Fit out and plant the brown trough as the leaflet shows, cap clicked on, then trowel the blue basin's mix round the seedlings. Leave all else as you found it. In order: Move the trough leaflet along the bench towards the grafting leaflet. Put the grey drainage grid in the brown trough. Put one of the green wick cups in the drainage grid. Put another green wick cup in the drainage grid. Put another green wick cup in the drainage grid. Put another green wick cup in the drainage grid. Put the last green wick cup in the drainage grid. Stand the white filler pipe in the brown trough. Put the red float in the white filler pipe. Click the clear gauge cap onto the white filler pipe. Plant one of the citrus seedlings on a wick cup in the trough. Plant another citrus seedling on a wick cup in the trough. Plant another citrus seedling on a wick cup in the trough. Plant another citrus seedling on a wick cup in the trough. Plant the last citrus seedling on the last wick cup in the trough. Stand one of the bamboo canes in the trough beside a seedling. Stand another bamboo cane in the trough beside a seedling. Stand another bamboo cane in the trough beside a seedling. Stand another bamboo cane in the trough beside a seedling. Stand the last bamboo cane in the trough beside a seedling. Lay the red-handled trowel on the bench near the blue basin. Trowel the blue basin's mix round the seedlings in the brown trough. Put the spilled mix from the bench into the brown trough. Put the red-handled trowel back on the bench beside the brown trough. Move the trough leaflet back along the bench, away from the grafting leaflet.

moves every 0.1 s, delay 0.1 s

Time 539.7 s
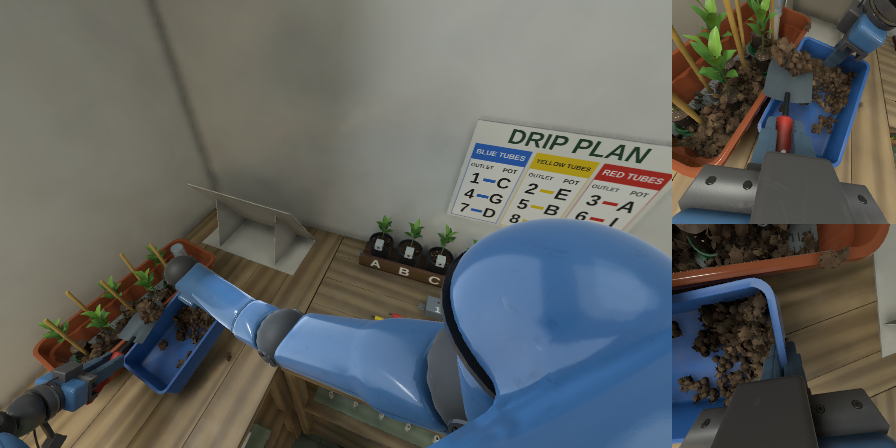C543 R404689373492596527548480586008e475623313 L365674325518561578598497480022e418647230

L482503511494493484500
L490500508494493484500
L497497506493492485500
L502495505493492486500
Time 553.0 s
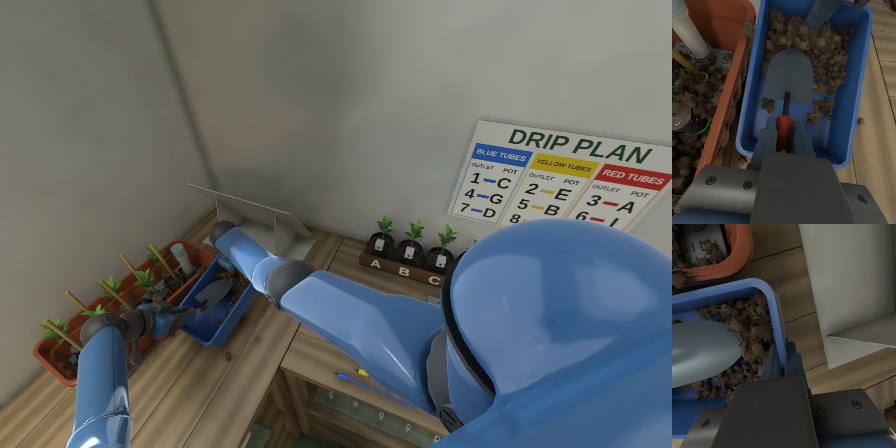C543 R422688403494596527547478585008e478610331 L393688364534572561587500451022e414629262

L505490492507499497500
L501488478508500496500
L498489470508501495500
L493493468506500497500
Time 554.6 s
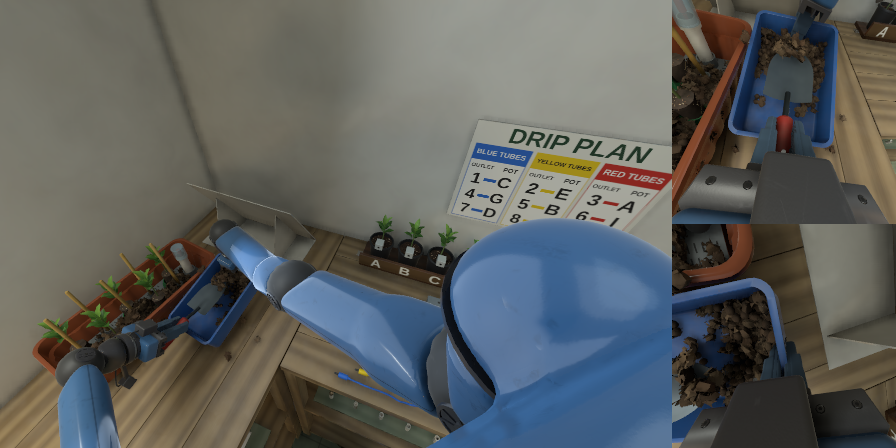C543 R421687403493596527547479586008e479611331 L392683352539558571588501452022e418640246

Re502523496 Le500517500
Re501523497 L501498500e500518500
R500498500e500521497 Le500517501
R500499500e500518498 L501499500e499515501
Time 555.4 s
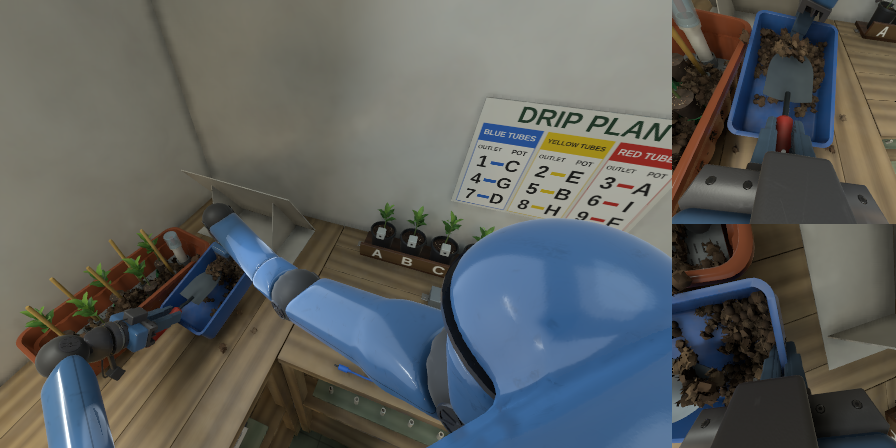C543 R421674403493596527547479586008e480614329 L393670352539559571588500452022e418640246

R501499499
hold
hold
hold
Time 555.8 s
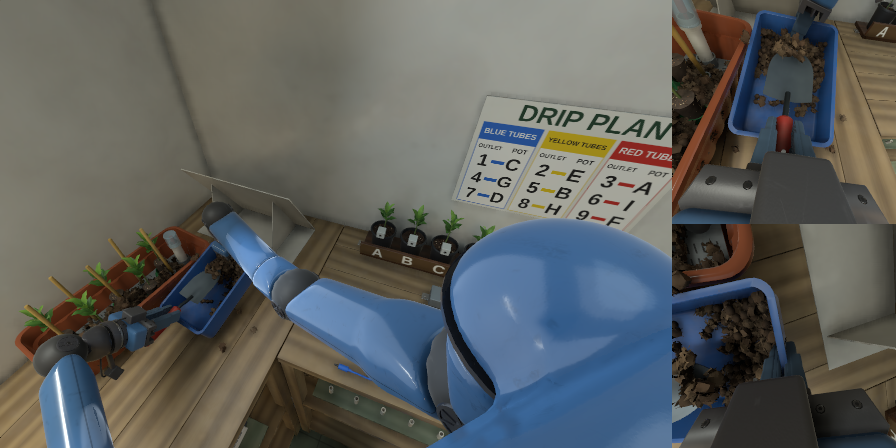C543 R421673403494596527547479586008e480614329 L392669352539558571588501452022e418640246

hold
hold
hold
hold
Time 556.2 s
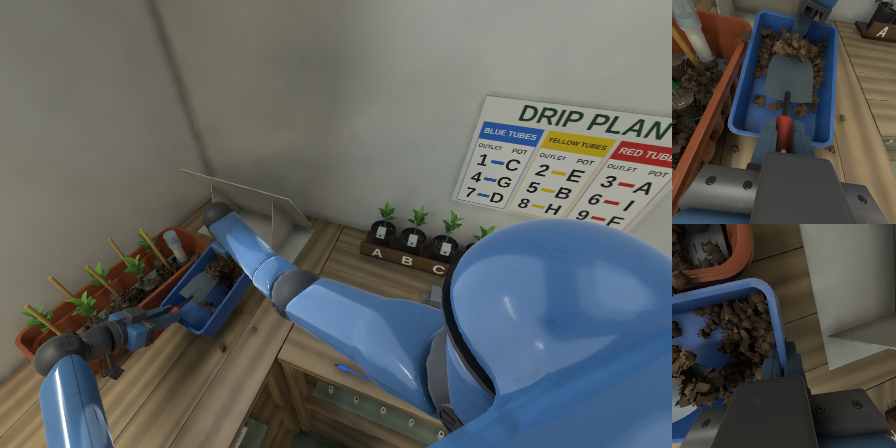C543 R421673403494596527547479586008e480614329 L392669352539558571588500452022e418640246

hold
hold
hold
hold
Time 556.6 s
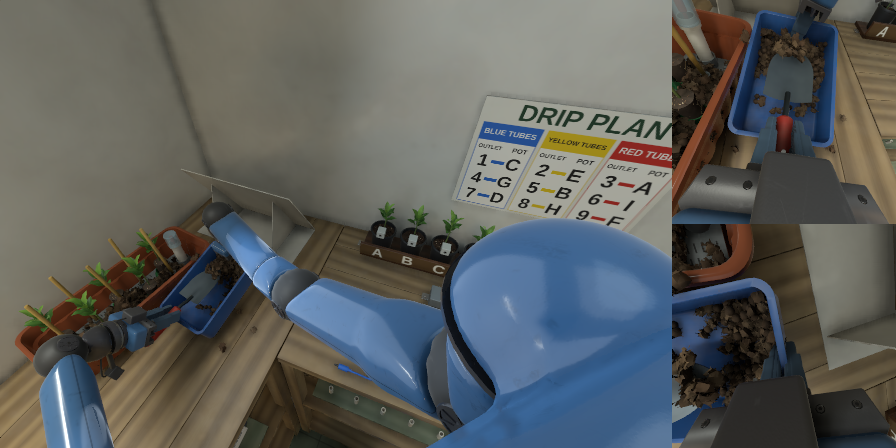C543 R421673403494596527547479586008e480614329 L392669352539558571588500452022e418640246

hold
hold
hold
hold
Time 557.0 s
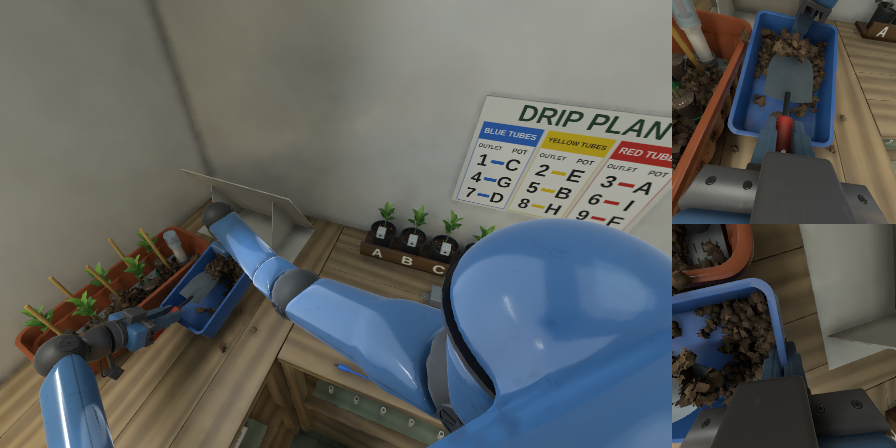C543 R421673403494596527547479586008e480614329 L392669352539558571588500452022e418640246

L497486497500498500500
L494474495499495501500
L491476499499490503500
L488485505500485503500
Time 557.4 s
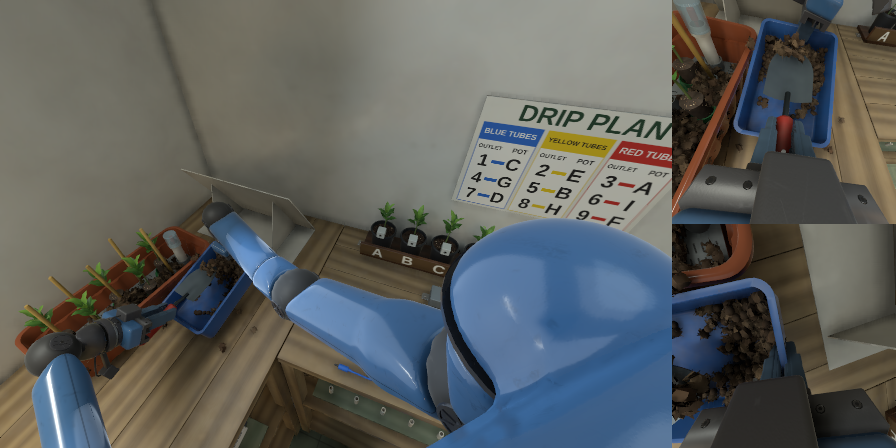C543 R421673403494596527547479586008e480614329 L391663351536559572589501455022e418641245

L484492510500483500500
L480497513498484496500
L476501514495488490500
L476503513494491486500
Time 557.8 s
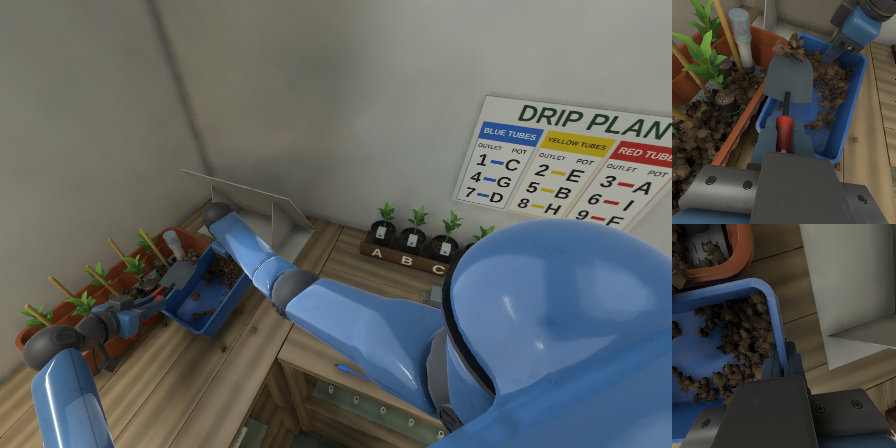C543 R421673403493596527547479586008e480614329 L384659355518561577597500478022e419641246

L482502511494493485500
L490500509494493484500
L497497506493492485500
L501495504493492486500
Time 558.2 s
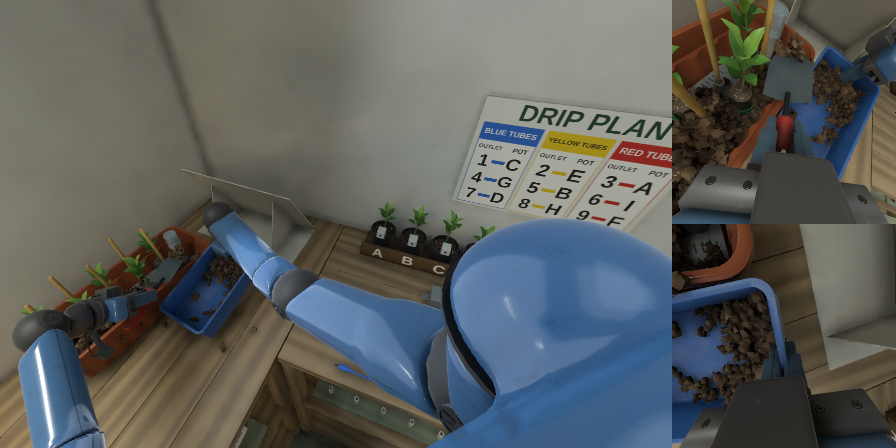C543 R421673403494596527547479586008e480614329 L376661360523564574596475491022e411632254

L504494504493492485500
L505494505493492485500
L504494505492492486500
L504494504493492486500
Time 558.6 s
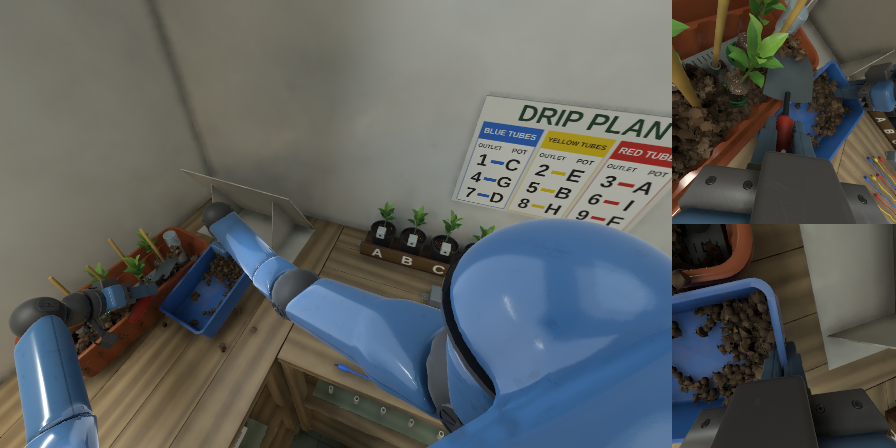C543 R421673403493596527547479586008e480614329 L377659363529566569588453507022e408627259

L505494503494491485500
L505493502495491485500
L505492502497490485500
L505491501499489485500
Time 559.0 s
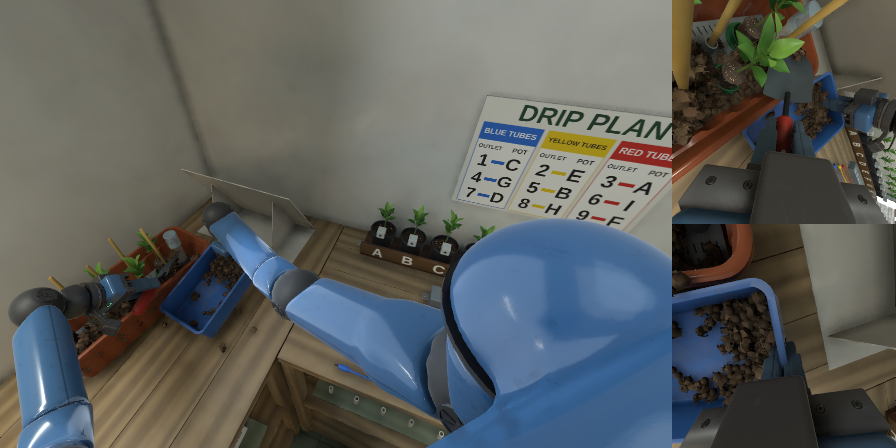C543 R421673403494596527547479586008e480614329 L379657365535566567573436524022e406624262

L505491500500489485500
L504492499501489486500
L504492499502489486500
L504491499502489485500
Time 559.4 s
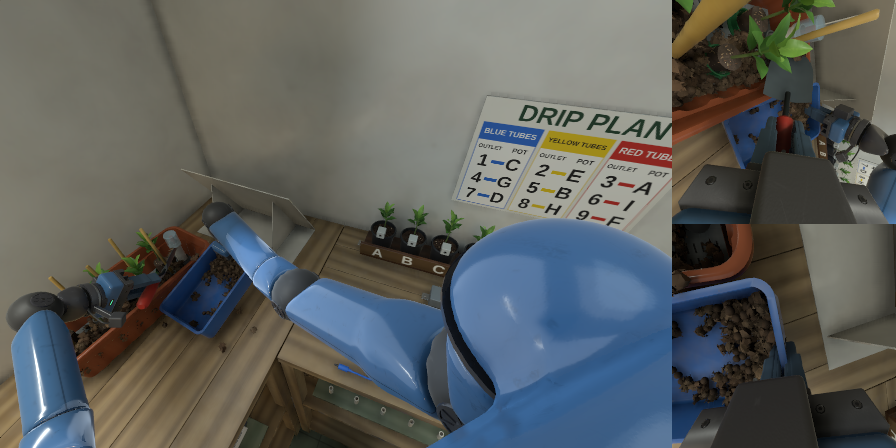C543 R421673403494596527547479586008e480614329 L380654365537558572552422536022e407626259

L504492498502489485500
L504493499502489486500
L504494499502490485500
L503494499503490484500
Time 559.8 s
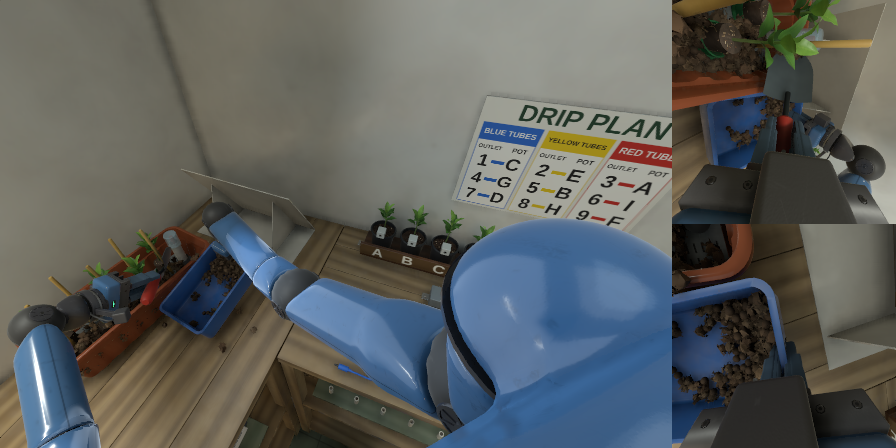C543 R421673403494596527547479586008e480614329 L382650365536548580526412540022e410631255

L502496498503490484500
L503497498503491485500
L503498499504492484500
L503498498505492484500
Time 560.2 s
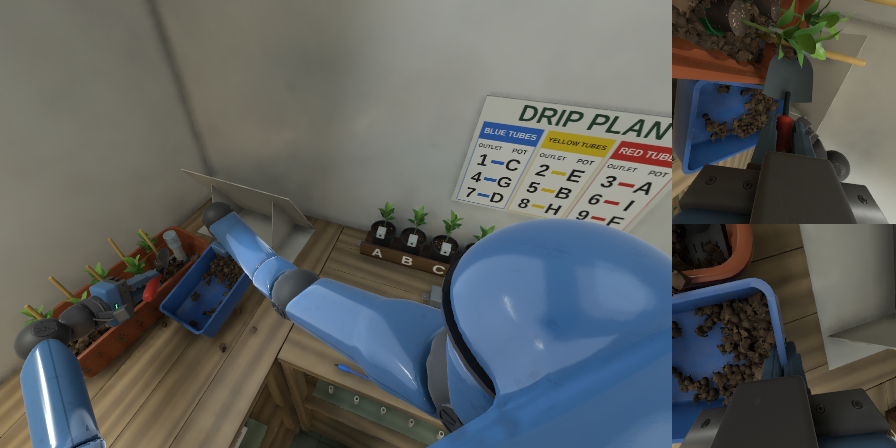C543 R421673403494596527547479586008e480614329 L383649365534536587498408539022e413635251

L502498498505492484500
L502498498504493485500
L502499499502496491500
hold
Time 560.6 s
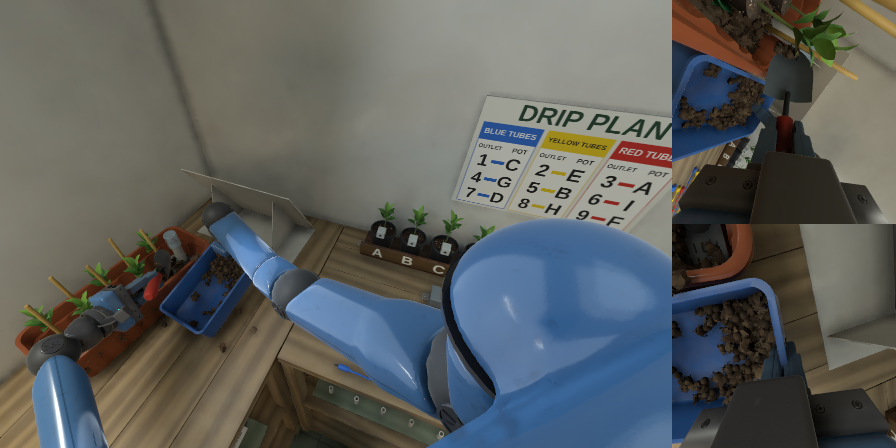C543 R421673403494596527547479586008e480614329 L384649364530522593471410531022e416639247

hold
hold
hold
hold
